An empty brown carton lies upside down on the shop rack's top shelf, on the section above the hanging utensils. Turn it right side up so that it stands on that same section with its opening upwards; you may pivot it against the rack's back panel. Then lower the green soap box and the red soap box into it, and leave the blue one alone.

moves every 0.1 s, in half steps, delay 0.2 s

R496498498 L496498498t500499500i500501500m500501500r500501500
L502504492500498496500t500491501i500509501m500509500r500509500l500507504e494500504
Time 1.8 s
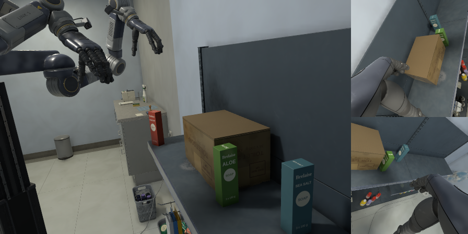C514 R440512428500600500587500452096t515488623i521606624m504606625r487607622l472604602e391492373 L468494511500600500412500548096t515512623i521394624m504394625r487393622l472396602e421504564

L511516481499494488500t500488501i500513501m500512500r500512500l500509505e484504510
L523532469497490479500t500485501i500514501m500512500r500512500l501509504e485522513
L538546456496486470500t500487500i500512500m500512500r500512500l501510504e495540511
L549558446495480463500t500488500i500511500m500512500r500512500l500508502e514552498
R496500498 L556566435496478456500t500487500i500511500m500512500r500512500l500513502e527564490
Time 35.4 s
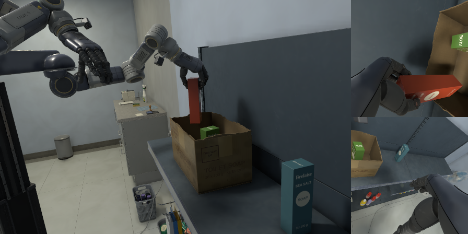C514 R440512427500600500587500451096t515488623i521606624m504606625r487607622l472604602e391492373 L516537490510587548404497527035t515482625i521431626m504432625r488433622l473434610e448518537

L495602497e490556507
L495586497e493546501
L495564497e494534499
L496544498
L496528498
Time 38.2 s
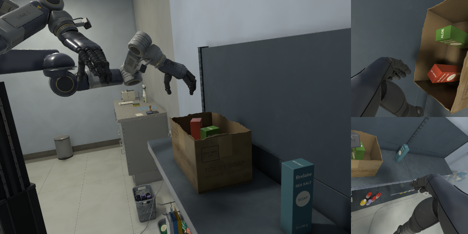C514 R439512428500600500587500451096t515488623i521606624m504606625r487607622l472604602e392491373 L500534491511587548404497527076t515499624i521408625m504408625r488407621l472406607e445517542

L496498498l500500501
hold
hold
hold
hold
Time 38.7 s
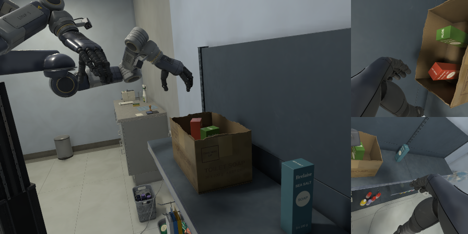C514 R440512428500600500587500452096t515488623i521606624m504606625r487607622l472604602e392491373 L498532491511587548404497527076t515499624i521408625m504408625r488407621l472407608e444513543

hold
hold
hold
hold
hold
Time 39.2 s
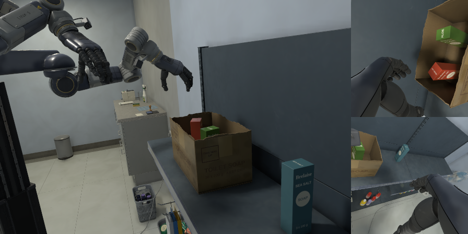C514 R440512427500600500587500452096t515488623i521606624m504606625r487607622l472604602e391491373 L498532491511587548404497527076t515499624i521408625m504408625r488407621l473408608e444513543

hold
hold
hold
hold
hold
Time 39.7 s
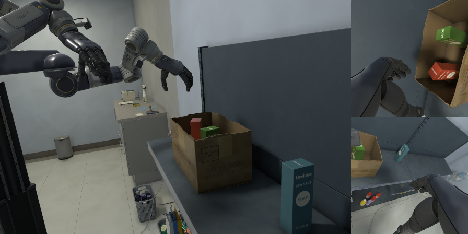C514 R440512427500600500587500452096t515488623i521606624m504606625r487607622l472604602e392491373 L498532491511587548404497527076t515499624i521408625m504408625r488407621l473408608e444513543

done
